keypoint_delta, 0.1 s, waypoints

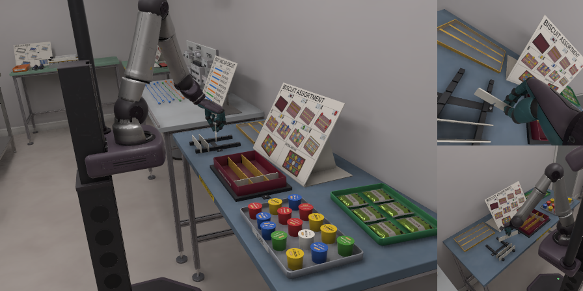R -49 505 1622, 0 100 0, 100 0 -1, 0, tips 15 39 124, 23 51 126, 7 52 125, -10 41 57, -22 41 52. Base. Camera 1460, -3 34 94, 100 7 0

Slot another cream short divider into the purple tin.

R551500381497500510499500486t502515494i498490496m499494497r500502499l500501499 B500500500
